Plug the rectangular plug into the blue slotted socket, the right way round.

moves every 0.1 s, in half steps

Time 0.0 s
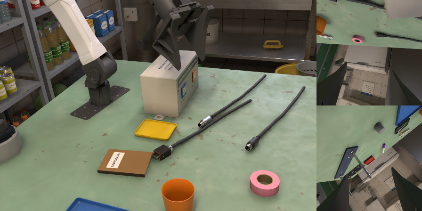C530 R408594304581558490543453577075 L510580428548566442574504567075

L500500500500500500468
L497512495501492504500
L493530488505480514500
L486544475506462524500
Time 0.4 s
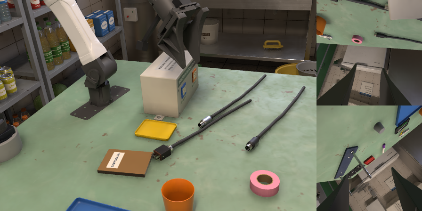C530 R408594304581558490543453577075 L509580427548567444573506569043

L480550466506444533500
L478558461508426539500
L476560460507410543500
L475560462508400546500
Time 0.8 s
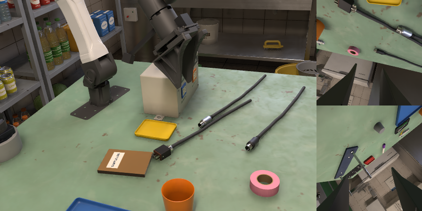C530 R408594304581558490543453577075 L505588420547577456556513582043

L477556463508394546500
L479552463509392544500
L475552462509392544500
L467554460508394546500
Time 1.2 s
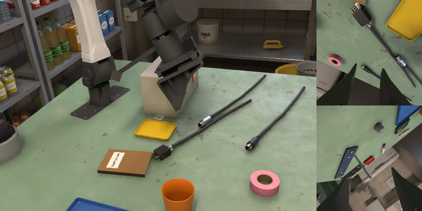C530 R408594304581558490543453577075 L501598411540590482508516598043

L458554457508396548500
L453552458508402548500
L454550464509408544500
L459544470508418539500
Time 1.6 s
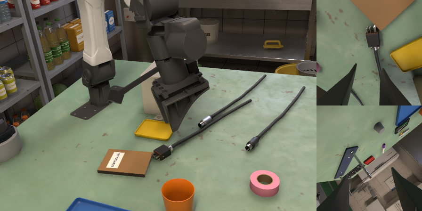C530 R408594304581558490543453577075 L495607405524597500465509593043

L464538473505428535500
L470528475503442528500
L475518477502454521500
L483510479500468515500
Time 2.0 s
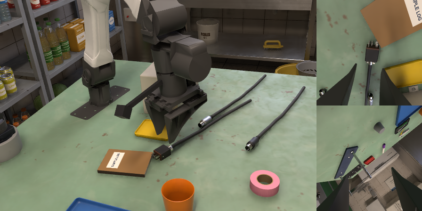C530 R408594304581558490543453577075 L492611403512599507443501582043

L488504482499478510500
hold
hold
L496504491
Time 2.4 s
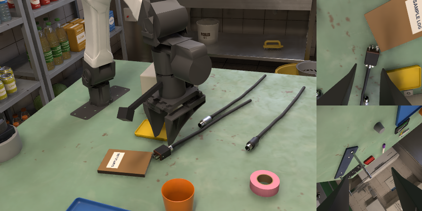C530 R408594304581558490543453577075 L491612402508599507436499577043

L495518495504498501500
L496536501507498498500
L495550503509496498500
L494560507509496496500
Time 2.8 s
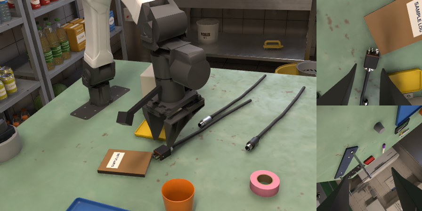C530 R408594304581558490543453577075 L490613402508599508436499577043

L495562509
L496554505507496496500
L501542502
L504532499503496497500
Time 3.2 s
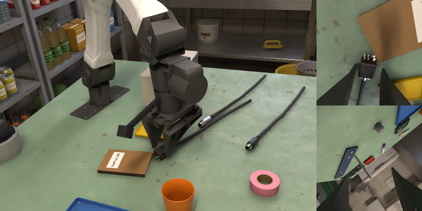C530 R408594304581558490543453577075 L489620403508599512435496576043

L504524501
hold
hold
L498516506504498499460
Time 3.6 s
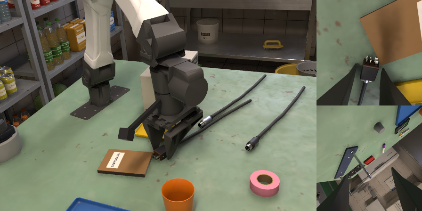C530 R408594304581558490543453577075 L490621403509599511434498575039

L498516506504498499460
L498516506504498499472
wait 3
L505482504499498498500
L512450501495498495500
L515420504493500494500
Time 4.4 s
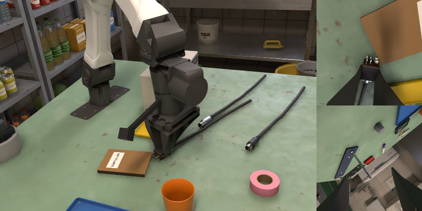C530 R408594304581558490543453577075 L490621403509599511434497575024

L521396508493504494500
L547400525493510494500
L567428550499514498500
L580470572503518505500
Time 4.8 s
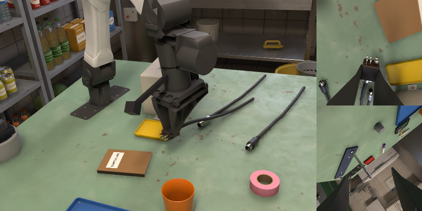C530 R408594304581558490543453577075 L496609404512599507435503576024

L580500578506522508500
L573506568504526509500
L564506555502528509500
L554502544500526508500
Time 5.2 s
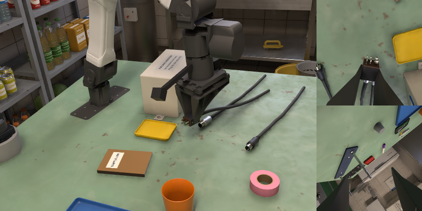C530 R408594304581558490543453577075 L509609417510599509439499580024

L546496537500524506500
L536494529
L525496521501516504500
L515498514
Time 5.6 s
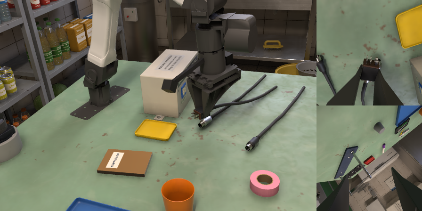C530 R408594304581558490543453577075 L515608421510599509445498583024

hold
L504500501499506504500
hold
L504500499497504503500
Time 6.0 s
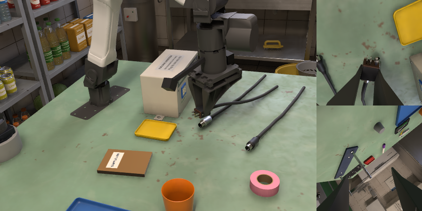C530 R408594304581558490543453577075 L515608422509599509447497585024

L504494507496512501500
L505490520496520499500
L506488533497534497500
L506490545497548497500
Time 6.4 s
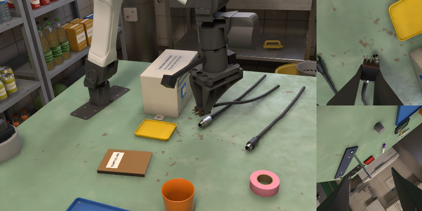C530 R408594304581558490543453577075 L515608425509599508454497589024

L507490556497562497500
L508490562497572497500
L511490565497580497500
L513492566497584497500
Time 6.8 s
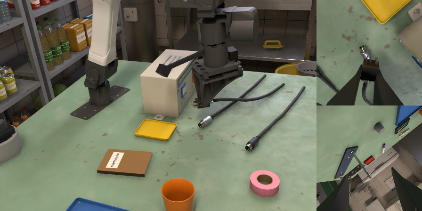C530 R408594304581558490543453577075 L516608434510599505480497598024

L512494563497582497500
L512494561497580497500
L504494555497572495500
L497494547497566495500
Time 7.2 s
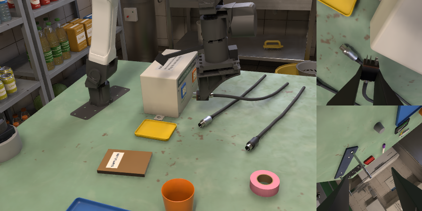C530 R408594304581558490543453577075 L517608443510599502512497599024

L488492534497556495500
L484492527497548495500
L485492519495538496500
L486494515495528496500
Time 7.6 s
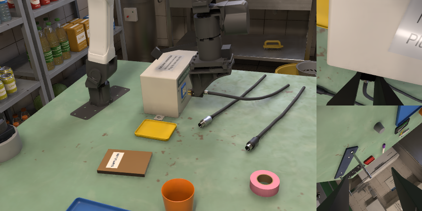C530 R408594304581558490543453577075 L514608447510599500532496595024

hold
hold
L500494500
hold
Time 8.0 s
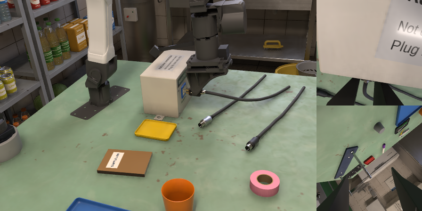C530 R408594304581558490543453577075 L513608448510599499537497593024

L500494500497504497500
L494498500498502499500
L485502502499500504500
L482504503498500506500
L481504503
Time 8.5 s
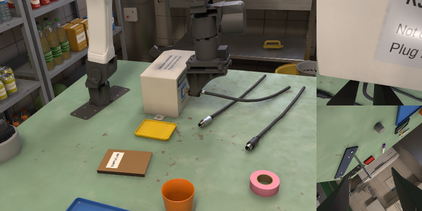C530 R408594304581558490543453577075 L513608448509600500538497593024

L471502507500500508500
L459500514503500513500
L435496524508500523500
L405492536513500535500
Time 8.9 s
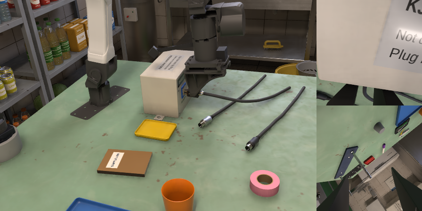C530 R408594304581558490543453577075 L512609448508600500538497593024

L375486548518500547500
L344480563523500558500
L313470577529500574500
L284460590538500589500
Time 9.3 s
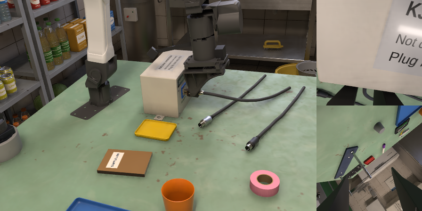C530 R408594304581558490543453577075 L511609449511599499537497593024

L252446602544500605500
L225434611548500619500
L220432614549500622500
hold
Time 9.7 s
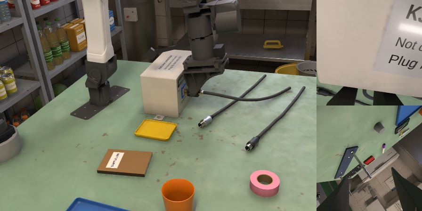C530 R408594304581558490543453577075 L510609449512599499537497593024

L224430613
hold
hold
L231432610549500622500
L500500500500500500500
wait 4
L494496500501496502500
L496490499499494502500
L499490498
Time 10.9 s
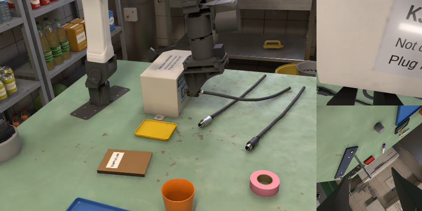C530 R408594304581558490543453577075 L512609448514599497538497593024

L499490498500492500500
hold
L498490499
hold
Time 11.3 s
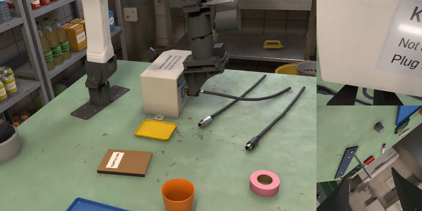C530 R408594304581558490543453577075 L512608448515599498536497593024

hold
L479494507504498509500
L458494515507498519500
L430496528512498530500
L401496541517500544500
L371492554523500558500
L339488565528500572500
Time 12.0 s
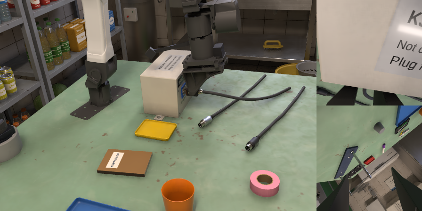C530 R408594304581558490543453577075 L511608449512599499535497594024

L309478576534502586500
L279466586541502600500
L253452598545502616500
L231438608550502628500
L229436610551502630500
L229434610
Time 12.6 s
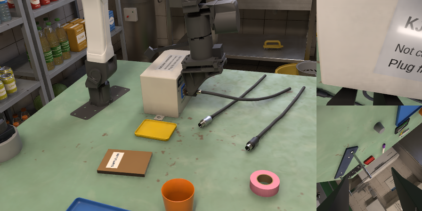C530 R408594304581558490543453577075 L509608449510599500535497594024

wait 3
L245436604548502621500
L269450594542502609500
L297464583538502596500
L327478571532502579500
L357488558526502565500
L386496545520502549500
L418502533515502535500
L451504520509502521500
L484506506503502505500
L519500493496502491500
L547494482491500479500
L551494481492500477500
L544494483
L516498494498500491500
L490502506501500502500
L485504508503500505500
L485504508
hold
hold
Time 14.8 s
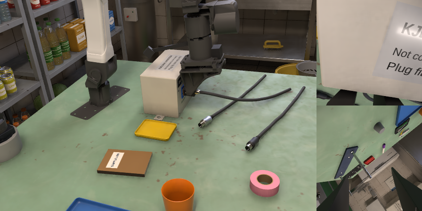C530 R408594304581558490543453577075 L510608449511599499536497593024

L486504506503500505521
hold
hold
hold
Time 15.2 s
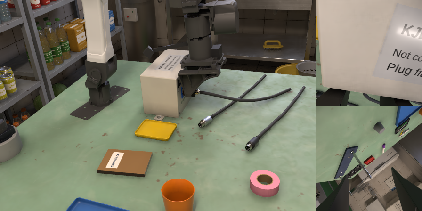C530 R408594304581558490543453577075 L510608449511599499536497593045

L491490504501500502515
L498464501502500501500
L507432496499500496500
L524398488496500491500
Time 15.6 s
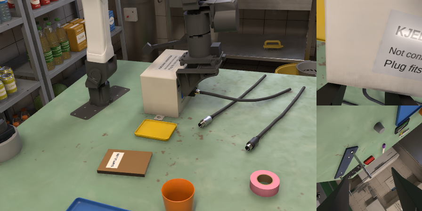C530 R408594304581558490543453577075 L509605449510600500536497593060

L531388484491500481500
L524402490487500473500
L509424496486500469500
L502438499482502466500
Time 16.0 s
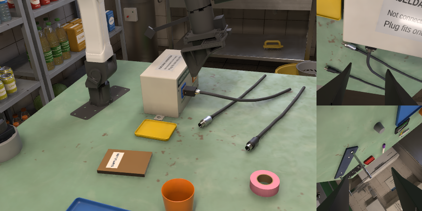C530 R408594304581558490543453577075 L514591447524597494535497594060

L507444496482502462500
L514448494480502459500
L521450493483502458500
L527452491482502460500
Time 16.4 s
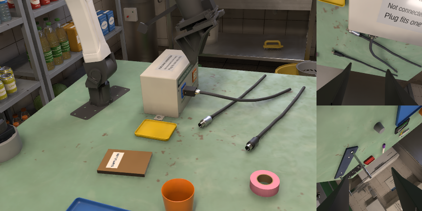C530 R408594304581558490543453577075 L515583447541590487535498594060

L527458491485502465500
L525466490486502469500
L521476493490502476500
hold
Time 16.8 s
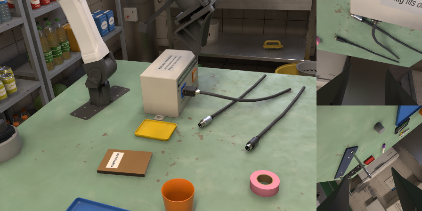C530 R408594304581558490543453577075 L518578446553583482535498594060

L509492496
hold
hold
hold
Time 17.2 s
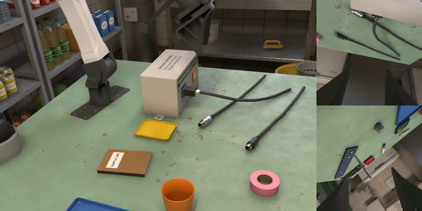C530 R408594304581558490543453577075 L519578445555582481535498594060

hold
hold
hold
hold
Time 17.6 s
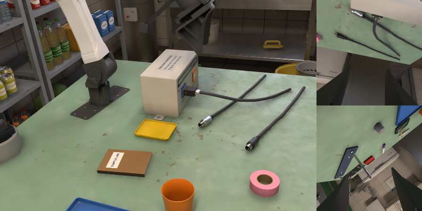C530 R408594304581558490543453577075 L519578445555582481535498594060

hold
hold
hold
hold
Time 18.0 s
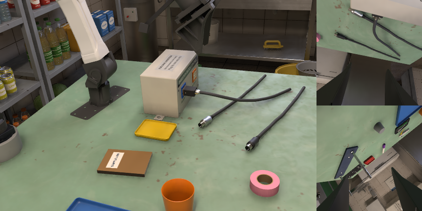C530 R408594304581558490543453577075 L519578445555582481535498594060

done
